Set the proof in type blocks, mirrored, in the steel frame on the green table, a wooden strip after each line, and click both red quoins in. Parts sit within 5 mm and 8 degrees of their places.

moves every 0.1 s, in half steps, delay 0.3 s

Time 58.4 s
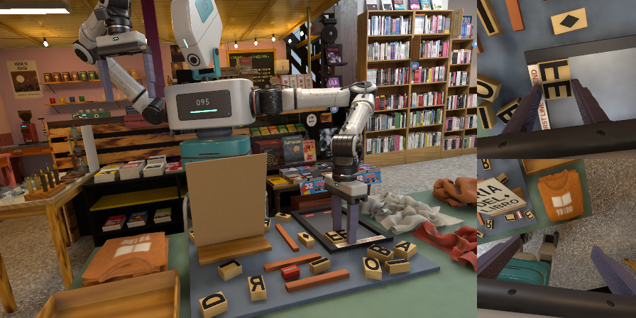C512 R419487435500600500402500518128e367436487 L568598413500600500478500598056e606498470

L496448498
L475448484498502500500
L450460467500504500503
L426476451502506500500
L412488442500504500500e463492400
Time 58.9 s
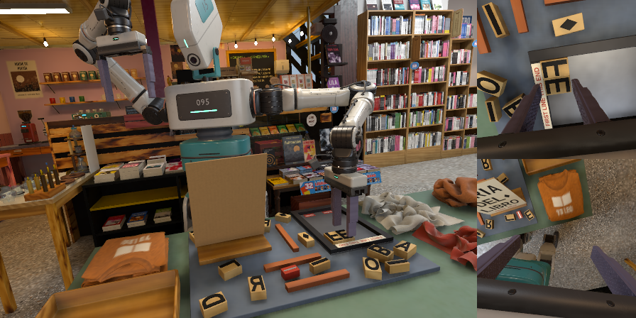C512 R419487436500600500402500518128e367436487 L567590413500600500478500598056e606498472

L408496440500504500500e453490397
L408498440500506500500e445492402
L408500440e439496408
L408500440498504500500e432498417
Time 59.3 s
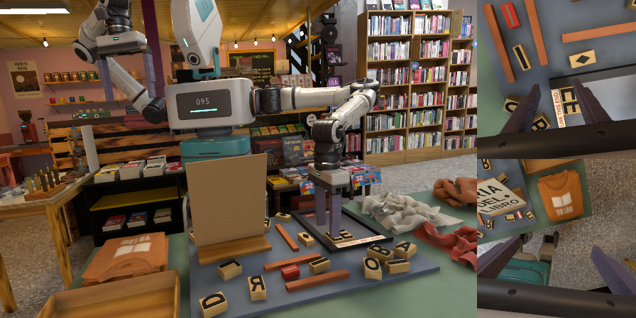C512 R419487435500600500402500518128e367436487 L550586402500600500482500598059e601497456

L408502442498506500500e426500421
L408502440498506502500
L408504440500504502500
L410506442500504500500
